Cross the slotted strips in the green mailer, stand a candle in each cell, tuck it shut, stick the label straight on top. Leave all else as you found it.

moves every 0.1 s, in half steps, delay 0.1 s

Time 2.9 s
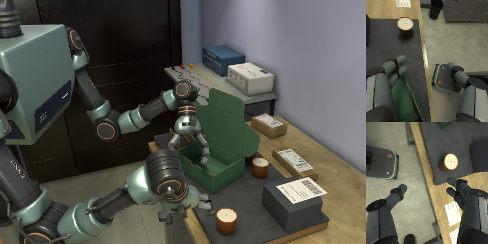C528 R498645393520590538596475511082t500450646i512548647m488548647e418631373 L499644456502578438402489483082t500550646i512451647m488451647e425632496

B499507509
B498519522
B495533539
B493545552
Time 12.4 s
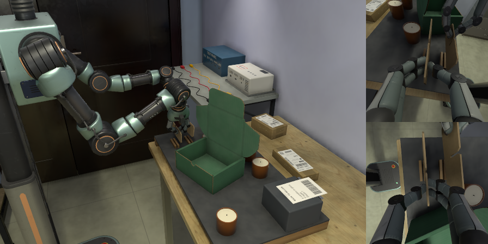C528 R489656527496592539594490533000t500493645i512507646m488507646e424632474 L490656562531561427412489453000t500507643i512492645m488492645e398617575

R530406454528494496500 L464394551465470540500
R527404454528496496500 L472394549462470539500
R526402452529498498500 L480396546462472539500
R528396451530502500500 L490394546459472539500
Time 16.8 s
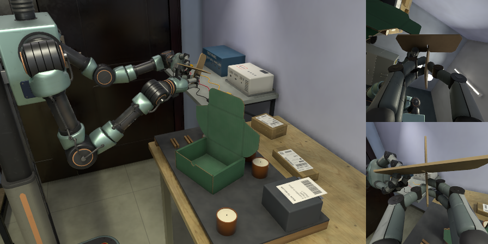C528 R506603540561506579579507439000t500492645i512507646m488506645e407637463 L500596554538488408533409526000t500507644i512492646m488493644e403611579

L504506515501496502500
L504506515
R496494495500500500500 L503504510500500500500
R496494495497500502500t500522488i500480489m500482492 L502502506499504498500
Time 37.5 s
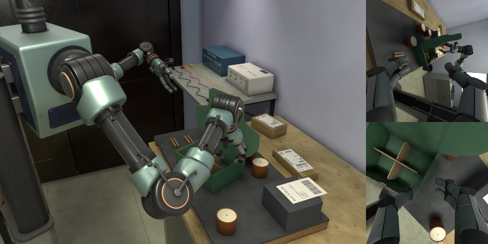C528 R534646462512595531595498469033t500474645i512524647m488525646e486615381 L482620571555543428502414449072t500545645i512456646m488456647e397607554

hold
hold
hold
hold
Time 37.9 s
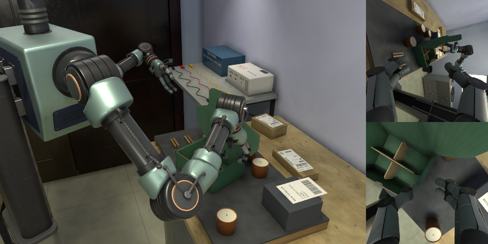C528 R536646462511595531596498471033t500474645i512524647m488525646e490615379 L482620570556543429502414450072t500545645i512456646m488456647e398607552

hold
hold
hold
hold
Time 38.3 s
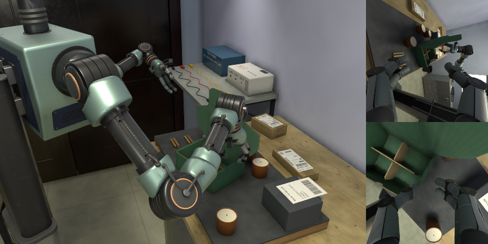C528 R536646461511595531596498471033t500474645i512524647m488525646e490615379 L482620570556543429502414449072t500545645i512456646m488456647e398607551

hold
R509498498500498500500t500496500i500505500m500505500
R528502496500494500500t500487500i500513500m500513500
R555506493502488499500t500481500i500520500m500519500
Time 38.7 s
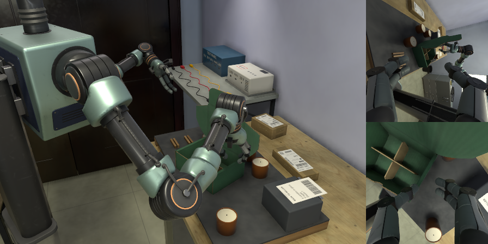C528 R536646462511595531596498471034t500474645i512525647m488525646e490615379 L482620570556543429502414450072t500545645i512456646m488456647e398607551

R579508492502484499500i500516500m500516500
R598510493502478499500
R606510499503474500500
R605510508503474500500
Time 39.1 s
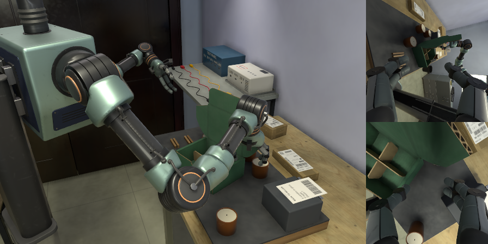C528 R554649460507594533599498484071t500455645i512543647m488543647e497613388 L482620570556543429502414449072t500545645i512456646m488456647e398607551

R596508517503476498500
R583508532503478498500
R571508549503482498500
R544508570504488499500
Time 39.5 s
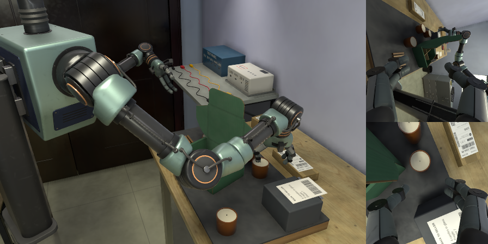C528 R572651464501593536600499499072t500455645i512544647m488544647e504611402 L482620570556543429502414449072t500545645i512456646m488456647e398608551

R518508582504492499500
R488508590504492499500
R468508590503486500500
R453508589503478500500
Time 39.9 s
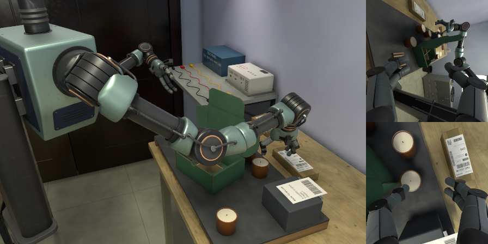C528 R577653480497592539600500507072t500455645i512544647m488544647e508607421 L482620570556543429502414450072t500545645i512456646m488456647e398608551

R448508586503472500500
R444510584504466499500
R447508576504464499500
R458506557503470500500
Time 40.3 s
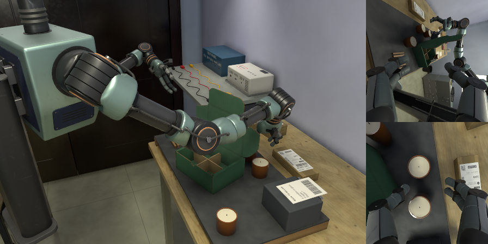C528 R567655498490591540597500526072t500455645i512544647m488544647e505607433 L482620570556543429502414450072t500545645i512456646m488456647e398608551

R473502536501480502500
R485500517
R492498503
hold
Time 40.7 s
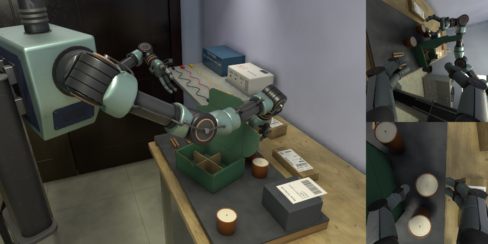C528 R561657507483591538591500541072t500455645i512544647m488544647e504604441 L482620570556543429502414450072t500545645i512456646m488456647e398608551

hold
hold
hold
hold
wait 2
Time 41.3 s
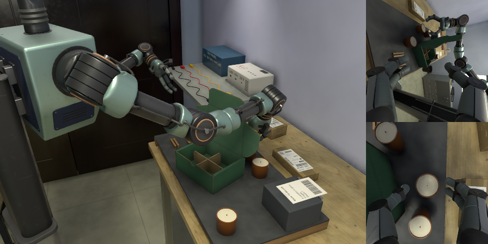C528 R561657507483591538591500541072t500455645i512544647m488544647e503604441 L482620570556543429502414450072t500545645i512456646m488456647e398608551

R496504498t500502500i500499500m500499500
R496514498500498500500t500506500i500496500m500496500
R496526498t500505500i500495500m500495500
R497532500t500501500i500499500m500499500
R497534500t500504500i500496500m500496500
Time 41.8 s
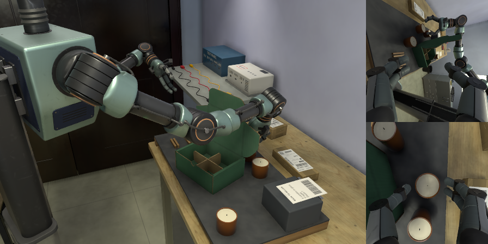C528 R560660507482591538591500541066t500459645i512541647m488542647e503604441 L482620570556543429502414450072t500545645i512456646m488456647e398608551

R497528500t500501500i500498500m500498500
R497518500t500504500i500497500m500497500
R497508500t500499500i500499500m500499500
hold
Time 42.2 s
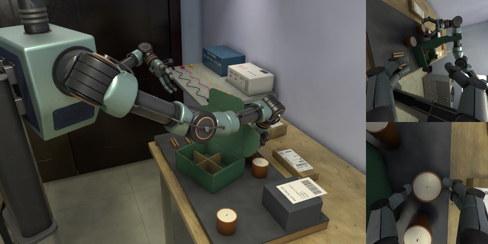C528 R560666507482591538591500541061t500461645i512539647m488539647e504603442 L482620570556543429502414450072t500545645i512456646m488456647e398608551

R498500497t500499500
hold
Rt500505500i500495500m500495500
hold
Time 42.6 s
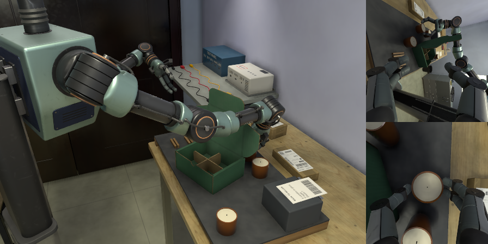C528 R561667507482591538591500541059t500462645i512537647m488537647e504603443 L482620570556543429502414450072t500545645i512456646m488456647e398608551

Rt500505500i500495500m500495500
Rt500502500i500499500m500499500
Rt500506499i500496499m500496499
Rt500510498i500493499m500493499
Rt500511498i500492499m500492499
Rt500511498i500491499m500492499
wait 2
R496490498m500492499
R499482498500502500500 L500500500
R509464495500508500500 L505510506503498500500
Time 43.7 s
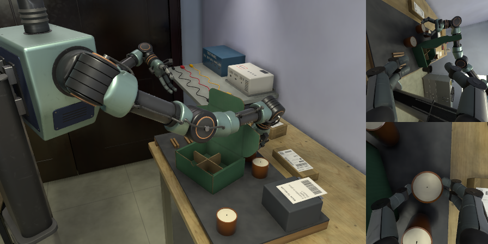C528 R561667507482591538591500541056t500463645i512536647m488536646e504603442 L482620570556543429502414450072t500545645i512456646m488456647e398608551

R523446490500516500500 L511522514504496499500
R538428481500524500500 L517536522509494498500
R548418473498530501500 L519544528512494499500
R553414461498534501500 L514544525512496499500
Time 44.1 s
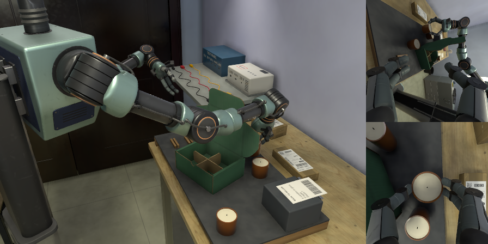C528 R565658506486591539595500532056t500463645i512536647m488536646e505603440 L485625573557545431503415447072t500545645i512456646m488456647e399606552

R551418451497534500500 L502540516512498499500
R541424435497532500500 L487530503514500499500
R534428423498530501500 L470524490514502499500
R522436407498528501500t500511498i500497499m500488498 L456516479514506499500
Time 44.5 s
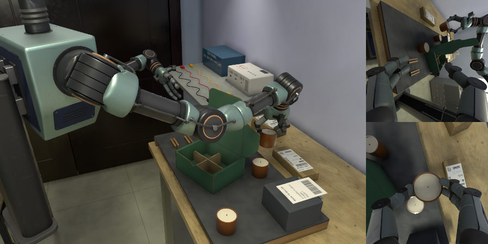C528 R577640495496592540600501506053t500464645i512531646m488537647e511600431 L486634577558551437503421439072t500545645i512456646m488456647e399607551

R511442400500524500500 L447508470513508500500
R493452396499520498500 L443502466512506499500
R482458395499518498500 L439502464513504497500
R461468401498516501500 L440504465514502499500
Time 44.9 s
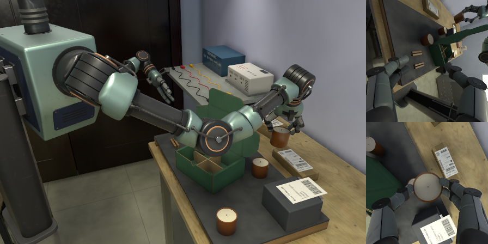C528 R580630477503592540600501491053t500465645i512532646m488537647e512602418 L477636572556556439501426433072t500545645i512456646m488456647e392615548

R440476410498514501500 L444504470516498501500
R417484425500514500500 L456508479517494499500
R400492446500512500500 L467512490517490499500
R390500479500508500500 L481516505517490499500
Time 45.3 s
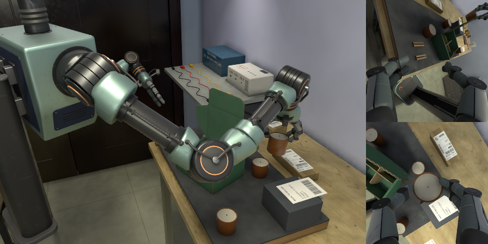C528 R567625458508592538598500479052t500465645i512532646m488537647e506600383 L466638566558563448502436423072t500545645i512456646m488456647e377624541

R388510506501506502500 L490520520517490499500
R390516532503506500500 L497522532517494499500
R397522549 L499520538517498502500
R408524564503504500500 L498516540517506502500
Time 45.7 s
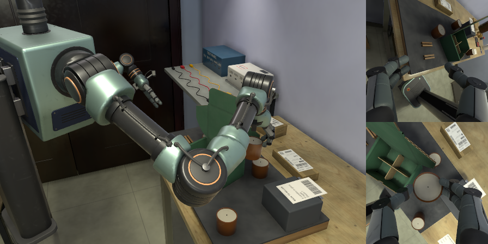C528 R545628459511592538597500474052t500465645i512532646m488537647e500599372 L464642570560569460507446416072t500545645i512456646m488456647e375625541

R417524572 L493510540516512501500
R427524576503504500500 L485504539514520499500
R437524576 L478500537514524499500
R447526579502502499500 L470498536514530499500
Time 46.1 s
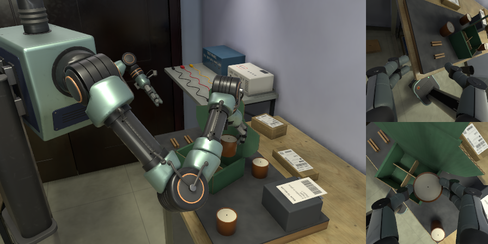C528 R531633472511591539596500472052t500465645i512532646m488537647e492618388 L463645577557573462500454411072t500545645i512456646m488456647e377623544

R452528582 L464494535514536499500
R458530586502502499500 L460490533514544499500
R462530588 L456486531516548498500
R470526576502502499500 L458486525513544497500
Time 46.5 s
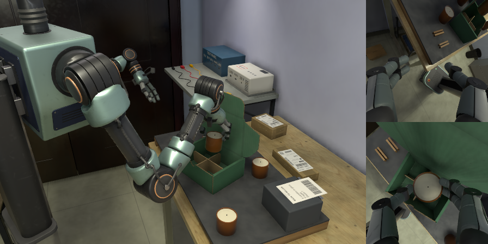C528 R521639489512591540596500471052t500465645i512532646m488537647e472633417 L457644585547577456477463410072t500545645i512456646m488456647e379617551

R478518557 L466488518509534498500
R488510530 L479492509506520498500
R495502509
hold
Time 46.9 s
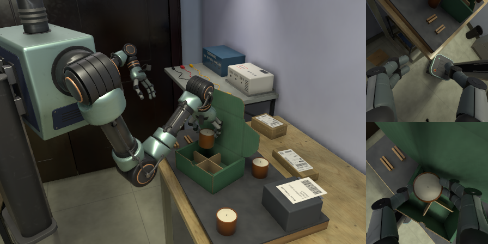C528 R516644502513591540595500470052t500465645i512532646m488537647e459633433 L450642590537579451455469416072t500545645i512456646m488456647e381612555

hold
hold
L499498498
hold
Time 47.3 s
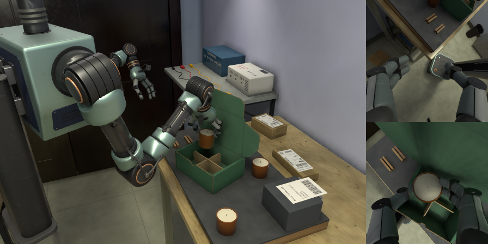C528 R516644502513591540595500470052t500465645i512532646m488537647e458633434 L450642589537579452455470416072t500545645i512456646m488456647e380612555

R500498497 L499498498
L500498497
hold
R500498497
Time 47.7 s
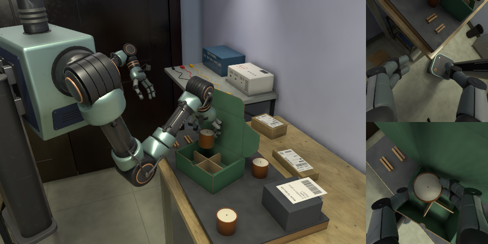C528 R517644502513591540595500470052t500465645i512532646m488537647e459633434 L450642590537579452455470416072t500545645i512456646m488456647e380612555

hold
L498498497500502500500
R499504498502500499500i500497501m500487498
R498512497502500496500
R498522497505498494500
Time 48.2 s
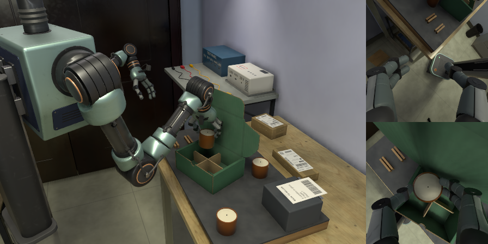C528 R517644502513590541595500470052t500465645i512532646m488537647e458634433 L450643589537579451454470417072t500545645i512456646m488456647e381612555

R497526500505498491500
R496532498504498492500
R496536498504498495500
R496538498503496498500
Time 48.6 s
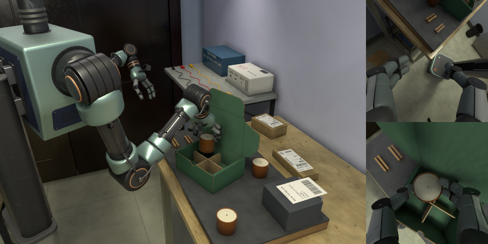C528 R517650502517589543596496471052t500465645i512531647m488537647e453635430 L450642589537579451454470417072t500545645i512456646m488456647e381612555

R498540497502496499500
R498538497502496499500
R498534497
R498528497502498499500
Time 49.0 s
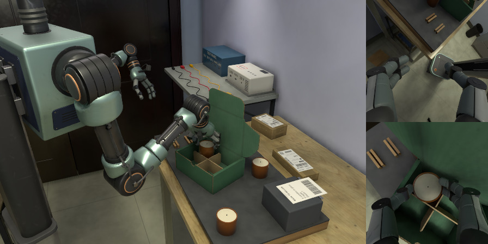C528 R516660502517588545596495474052t500465645i512531647m488537647e450636426 L450643589537579451454470416072t500545645i512456646m488456647e381612555

R498522497
R499514496
R501510494
R502504493
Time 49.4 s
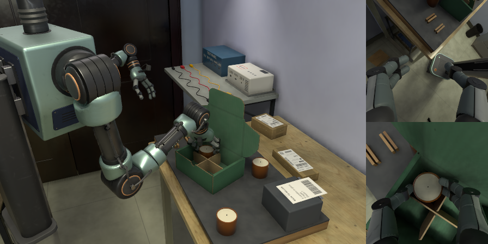C528 R516664502517587545597494474052t500465645i512531647m488537647e450637424 L450643589537579451454470416072t500545645i512456646m488456647e381612555

R501504494t500508499i500498499m500490498
R501504494t500503500i500499500m500497500
Rt500499500i500501500m500501500
Rt500498500i500503501m500503500
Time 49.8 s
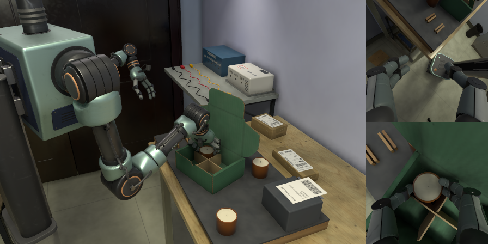C528 R516664501518587546596494474053t500464645i512531646m488537647e450637423 L449642589537579451454470416072t500545645i512456646m488456647e381612555

Rt500497500i500504501m500504500
Rt500497500i500505501
Rt500498500
Ri500504500
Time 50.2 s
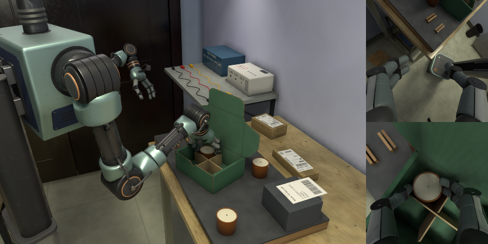C528 R516664501518587546596494474059t500461645i512533647m488540647e450637423 L449643589537579451454470417072t500545645i512456646m488456647e381612555

Ri500504500
hold
hold
Ri500502501
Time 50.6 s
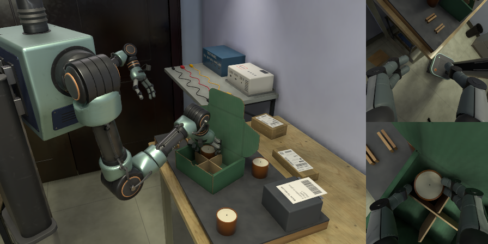C528 R516665501518587546596494474061t500460645i512536646m488541647e450637423 L449643589537579451454470417072t500545645i512456646m488456647e381612555

hold
hold
hold
R498496497
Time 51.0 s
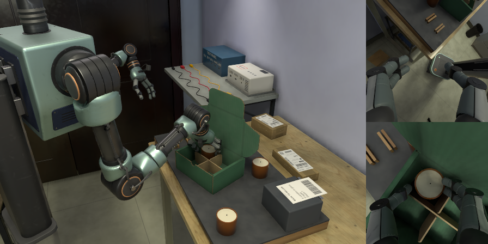C528 R516665501518587546596494474062t500460645i512537647m488541647e450637423 L449642589537579451454470416072t500545645i512456646m488456647e381612555

R498490497
R499478498i500500501m500499500
R500464497i500502500m500498500
R501454492498504501500i500501499
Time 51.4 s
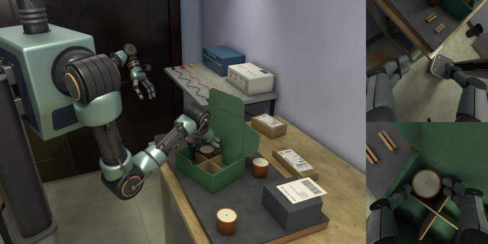C528 R516662501517587546597494474062t500460645i512538648m488541647e451636424 L450643589537579451454470416072t500545645i512456646m488456647e381612555

R503452480496512505500t500496500i500505499m500502500
R508468461494526512500t500494500i500506499m500505499
R512486443491536517500m500505500
R514498433489542519500
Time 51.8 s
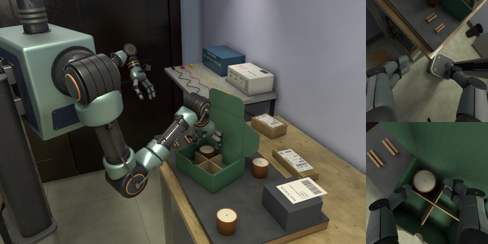C528 R517655498518589542594497466067t500458645i512541647m488541647e454636424 L449643589537579451454470417072t500545645i512456646m488456647e381612555

R514504436489540519500m500501500
R511506451490530513500
R508504471493518508500
L499498498
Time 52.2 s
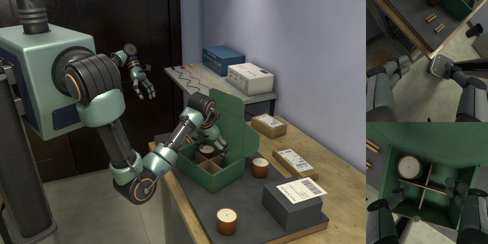C528 R520655486516594531582504443072t500455645i512544646m488544647e460636417 L450642589537579451454470416072t500545645i512456646m488456647e381612555

R499498496
R498498497500500500500
hold
hold
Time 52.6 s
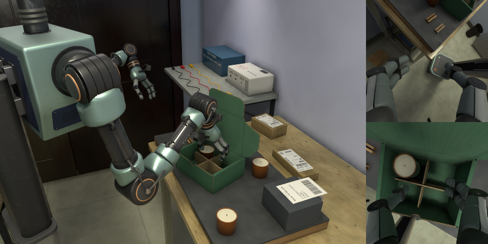C528 R520656484516594529580505440073t500455645i512544646m488544647e461636416 L450643589537579451454470416072t500545645i512456646m488456647e381612555

R499488498e502490503 L499486498e503488500
R499472498e502472503 L499470498e503472500
R499458498e501458502 L499456498e503458500
R499456498e501454502 L498456497e504454499
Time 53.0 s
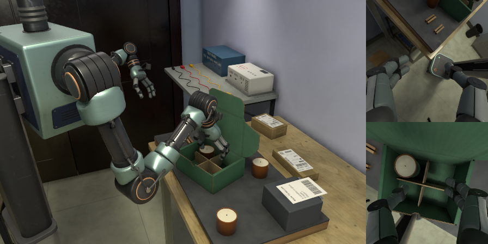C528 R521652484516594529580505440073t500455645i512544646m488544647e461631416 L450639590537579451454470416072t500545645i512456646m488456647e381607556

R498468497e501466502 L498468497e504466499
R499482498e501482502 L499482496e504480499
hold
hold
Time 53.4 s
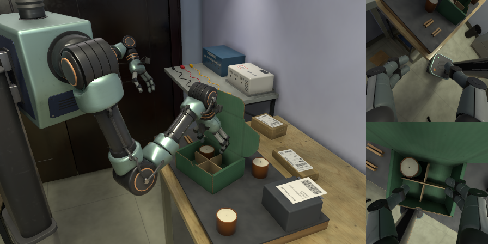C528 R520647484516594529580505440073t500455645i512544646m488544647e461627416 L450633589537579451454470417072t500545645i512456646m488456647e381603555

hold
L499496498
R501498494500502500500
R509498483502508503500
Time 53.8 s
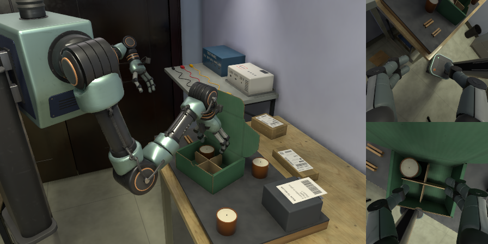C528 R521647484516594529579505439073t500455645i512544646m488544647e461627416 L450633589537579451454470417072t500545645i512456646m488456647e381603555

R522498466502518506500
R541498438503530513500
R559500416503538518500
R572500404504538522500
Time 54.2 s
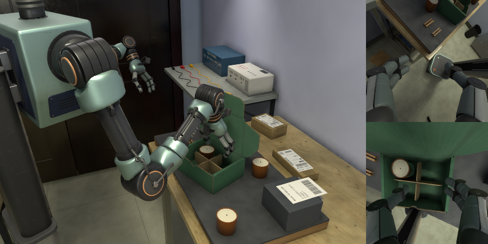C528 R526647476515595527569510428073t500455645i512544646m488544647e468625407 L449634590537579451454470417072t500545645i512456646m488456647e381603555

R578498404504534522500
R581494412504528522500
R584490422502522522500
R593488441499518521500
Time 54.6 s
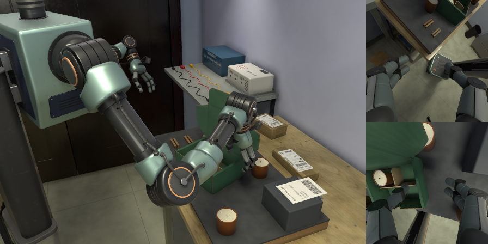C528 R543647458506596527549521415073t500455645i512544646m488544647e488609383 L450633589537579451454470416072t500545645i512456646m488456647e381603555

R601490460496518521500
R600494489495522519500
R592498517492530519500
R575504548485536517500
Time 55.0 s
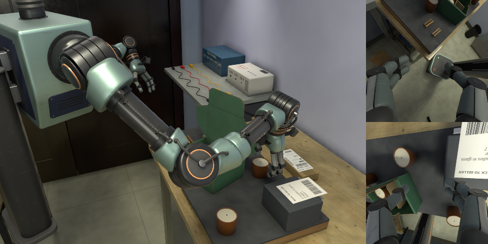C528 R566645452494597524529525407073t500455645i512544646m488544647e503602396 L450633589537579451454470416072t500545645i512456646m488456647e381603555

R555512571481540515500
R527520588479538512500
R503526592478530507500
R476532587478514504500
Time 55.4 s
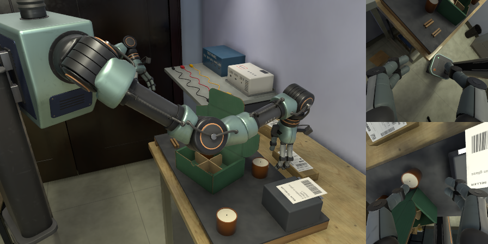C528 R573649465489598515504516401073t500455645i512544646m488544647e508598418 L450634589537579451454470416072t500545645i512456646m488456647e381603555

R460534579477504503500
R458528557481496502500
R470518536489494499500
R484508515494496499500
